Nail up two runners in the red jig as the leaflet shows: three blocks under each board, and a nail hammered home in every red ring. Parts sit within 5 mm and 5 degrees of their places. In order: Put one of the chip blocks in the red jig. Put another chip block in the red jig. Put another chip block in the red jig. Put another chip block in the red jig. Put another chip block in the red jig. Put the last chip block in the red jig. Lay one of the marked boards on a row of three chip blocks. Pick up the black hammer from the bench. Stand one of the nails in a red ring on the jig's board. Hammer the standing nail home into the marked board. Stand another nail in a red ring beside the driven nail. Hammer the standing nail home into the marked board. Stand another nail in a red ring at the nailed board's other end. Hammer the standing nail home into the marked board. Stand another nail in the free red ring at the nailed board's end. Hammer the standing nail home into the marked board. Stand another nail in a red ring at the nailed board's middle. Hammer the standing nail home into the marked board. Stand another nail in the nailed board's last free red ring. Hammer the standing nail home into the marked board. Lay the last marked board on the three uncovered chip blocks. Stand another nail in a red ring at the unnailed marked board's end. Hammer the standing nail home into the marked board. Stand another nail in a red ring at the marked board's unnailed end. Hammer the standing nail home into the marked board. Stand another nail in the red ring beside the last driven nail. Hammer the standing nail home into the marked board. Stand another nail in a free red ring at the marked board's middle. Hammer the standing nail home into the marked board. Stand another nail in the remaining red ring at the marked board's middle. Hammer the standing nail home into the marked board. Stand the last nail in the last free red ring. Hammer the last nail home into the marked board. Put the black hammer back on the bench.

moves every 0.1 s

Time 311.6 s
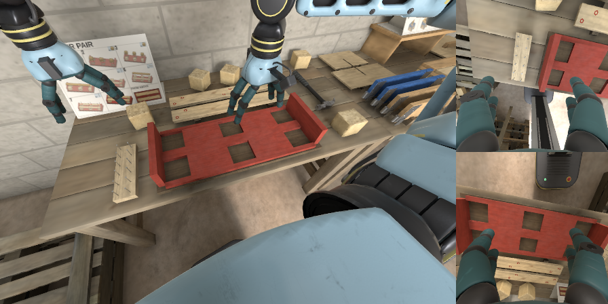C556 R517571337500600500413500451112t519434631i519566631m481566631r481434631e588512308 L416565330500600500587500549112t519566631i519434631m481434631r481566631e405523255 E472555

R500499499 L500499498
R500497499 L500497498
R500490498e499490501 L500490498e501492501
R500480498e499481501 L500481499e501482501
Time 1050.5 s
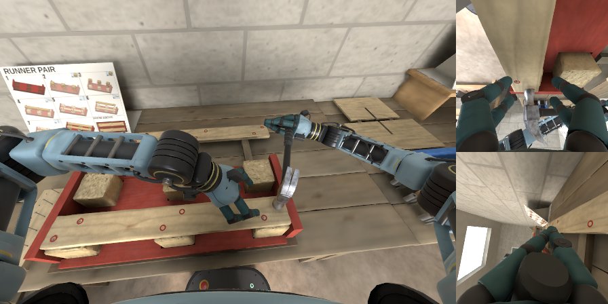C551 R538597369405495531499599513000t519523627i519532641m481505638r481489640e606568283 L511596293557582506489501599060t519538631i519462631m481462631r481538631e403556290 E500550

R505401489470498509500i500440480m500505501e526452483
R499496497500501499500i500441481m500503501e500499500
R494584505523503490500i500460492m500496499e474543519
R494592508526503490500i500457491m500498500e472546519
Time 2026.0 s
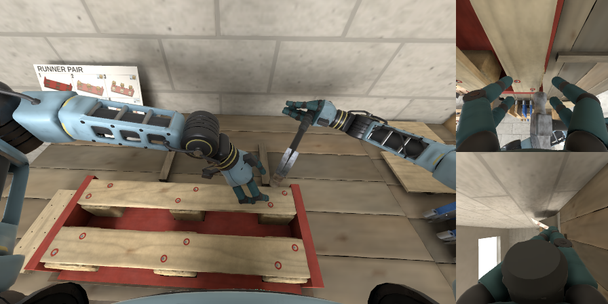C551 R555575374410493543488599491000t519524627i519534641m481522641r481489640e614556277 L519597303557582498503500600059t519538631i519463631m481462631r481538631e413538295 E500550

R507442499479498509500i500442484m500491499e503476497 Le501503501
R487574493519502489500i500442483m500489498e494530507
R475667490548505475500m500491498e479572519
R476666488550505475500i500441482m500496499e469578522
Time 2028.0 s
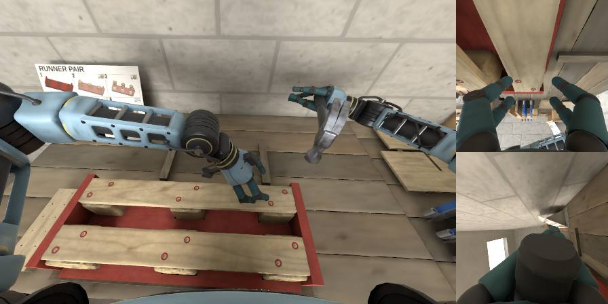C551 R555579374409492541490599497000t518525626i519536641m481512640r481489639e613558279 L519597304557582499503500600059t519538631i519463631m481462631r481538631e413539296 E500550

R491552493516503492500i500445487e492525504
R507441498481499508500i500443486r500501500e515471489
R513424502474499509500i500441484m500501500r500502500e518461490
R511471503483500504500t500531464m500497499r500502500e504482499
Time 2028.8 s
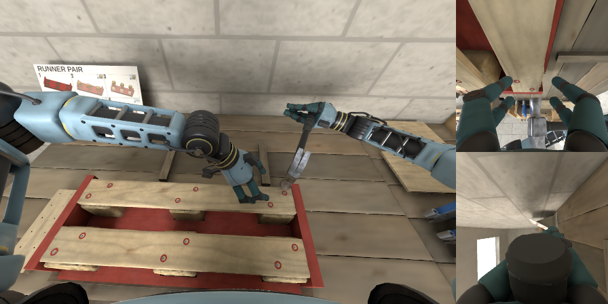C551 R556586374410495543493600497000t518524627i519534641m481517640r481490640e613560278 L519597303557582498503500600059t519538631i519463631m481462631r481538631e412538295 E500550

R498497497494500501500m500493499
R499498498493500501500m500493499
R499498499493500501500m500491499
R499498499493500501500
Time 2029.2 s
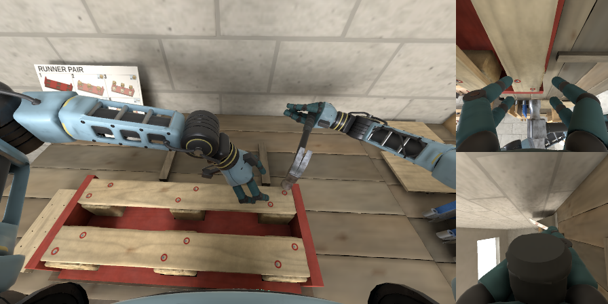C551 R556586374410496543493600495000t518524627i519533641m481517641r481490640e613560279 L519597303557582498503500600059t519538631i519463631m481462631r481538631e413538295 E500550

Rm500490498
Rt501532463m500487498
R498487497493500502500m500486497
R494446489489499507500m500486497
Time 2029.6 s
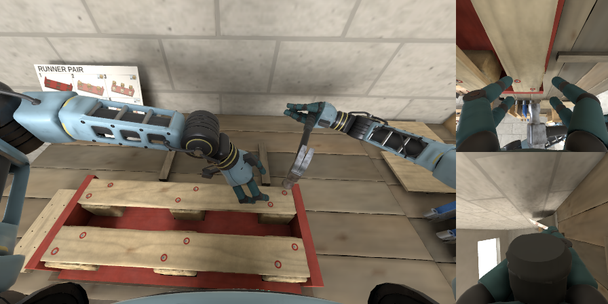C551 R556585374410496543493600493000t519524627i519533641m481515640r481490640e613559278 L519597303557582498503500600059t519538631i519463631m481462631r481538631e413538295 E500550

R491427484489499509500m500485497
R489495493509500499500t500532463m500485496e499505502
R489584506529502486500e472544528
R492606511530503484500m500490497e466552534
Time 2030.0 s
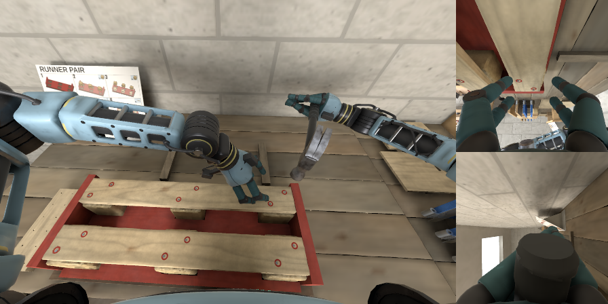C551 R553581373410492542493600504000t519524627i519533641m481503638r481489640e614560279 L519597304557582499503499600059t519538631i519463631m481462631r481538631e413539297 E500550

R496556507514502492500m500494498r500499500e482528516
R501452493484500507500m500496499e517476487
R505384482465497517500m500505501r500502500e533447470
R503438489483499508500m500508502r500503499e517472485
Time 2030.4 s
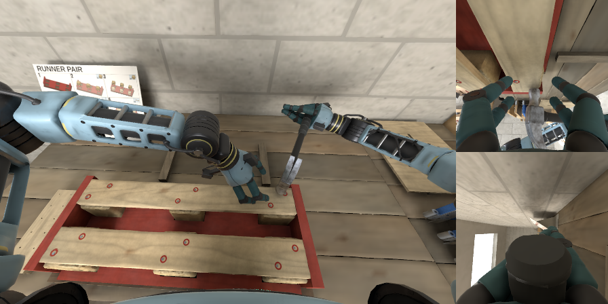C551 R553580372410492543492600501000t519523627i519532641m481510639r481488640e615559276 L519597303557582498503500600059t519538631i519463631m481462631r481538631e413538295 E500550

R497548503513501493500i500461493m500500501e481526520
R494602512526502485500t499532463i500461493e466549533
R495571510i500458492m500501500e475535522
R500471497491501504500i500453491e510486494
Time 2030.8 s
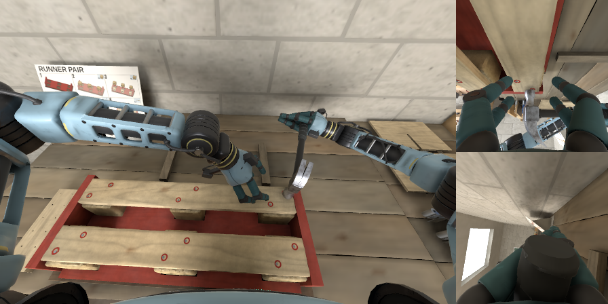C551 R552597374409492542499599516000t518525625i519536641m481510640r481490639e608567281 L519598304557582498503500600059t519538631i519463631m481462631r481538631e413538295 E500550

R503386484467499516500i500450490m500501500r500499501e533447470 Le500500500
R503416485477499511500t500530465i500447489m500502500r500500501e524462480
R498523499507501496500i500457493m500497500e490514512
R495598511525502485500i500466496m500494499e467548532
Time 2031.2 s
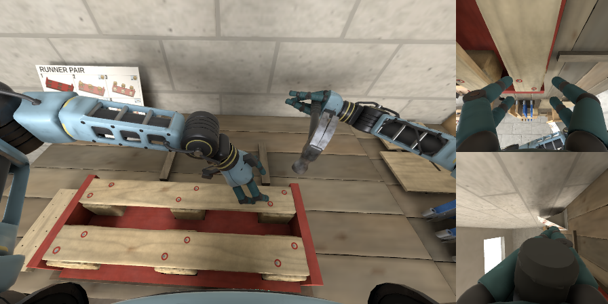C551 R553576372410492543490600499000t518525626i519536641m481515640r481489640e615557278 L519597304557582499503499600059t519538631i519463631m481462631r481538631e413538297 E500550

R495587512523502488500t500530465i500462495m500495499r500499500e470544527
R499502501500501500500i500458494m500496499e500502502
R503406487472499513500t500529467i500453493r500501500e530455474
R504396483471499514500i500451492r500501500e530453474
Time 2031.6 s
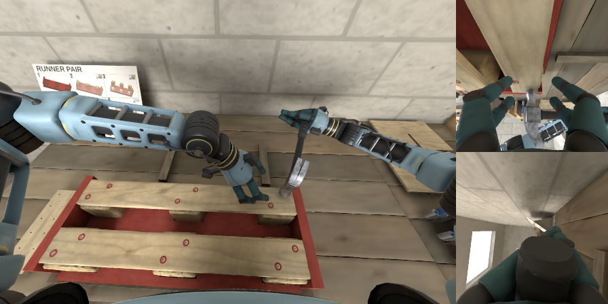C551 R553586373410493542494600505000t518526625i519537641m481513640r481488640e612561278 L519597303557582498503500600059t519538631i519463631m481462631r481538631e412538294 E500550

R500489495499501501500i500448490e501497500
R495583509523503487500t500530466i500448489m500492499e471541529
R495597513526502486500t500530467i500445487e467548530
R497535505509501495500t500530465i500443486m500499500e488518512
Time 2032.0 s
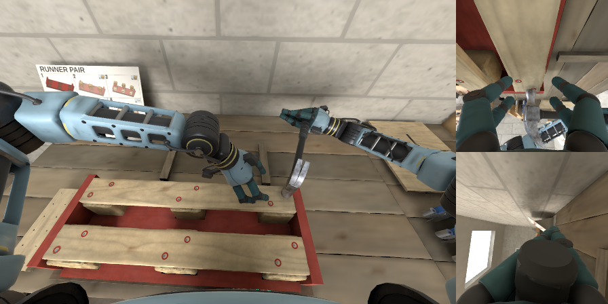C551 R553594375410492542498599515000t518525626i519536641m481511640r481488640e609566282 L519598304557582498503500600059t519538631i519463631m481462631r481538631e413538296 E500550

R502436491481499509500t500530466i500442485e521469484
R504382483467498516500t500531464i500441484e533446471
R501448491487500506500t500531465e514478488
R496556505515502491500t500532463i500443483m500491499e479530521
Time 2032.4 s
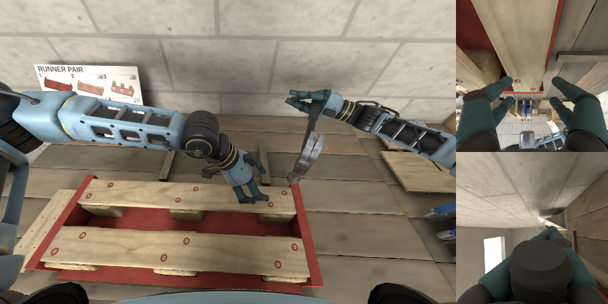C551 R554571372410491542488599494000t518523627i519533641m481515640r481488640e616555276 L519597303557582499503499600059t519538631i519463631m481462631r481538631e413538296 E500550

R495603513527503485500i500442483e466551532
R496569509i500441482e476535521
R500473497492501504500m500501500e510487494
R503388484467499515500m500501500e534447471
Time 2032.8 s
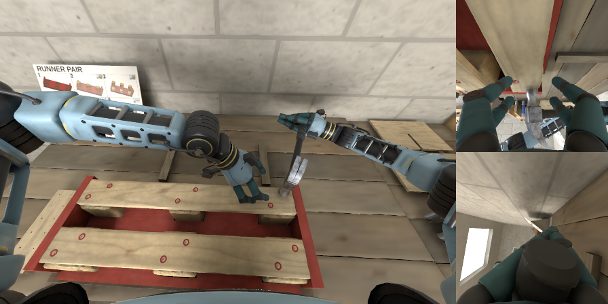C551 R552594374410493542498599513000t518524627i519534641m481510640r481487640e609565280 L519598303557582498503500600059t519538631i519463631m481462631r481538631e413538294 E500550

R503411485476499512500t501532463e525459479
R498514499505501498500i500446485e493510507
R495596511525502486500i500460493e467548531
R495590513524502487500t500532463i500457492m500496499e468546529
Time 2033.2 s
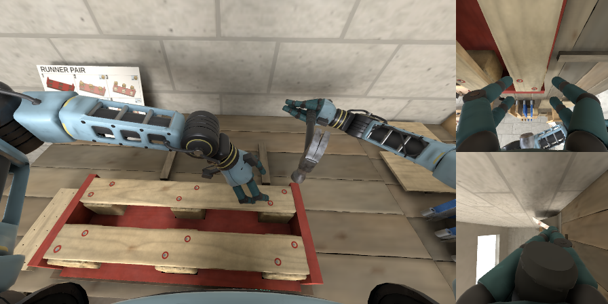C551 R553587375410493542495600508000t519524626i519534641m481513640r481488640e611562282 L519597304557582499503499600059t519538631i519463631m481462631r481538631e413538297 E500550

R498514502504501498500i500453490e495507506
R502418488476499511500i500449489e527460478
R504388483469499515500i500446488e533449471
R501469494493501503500t500531465i500444486e508488494
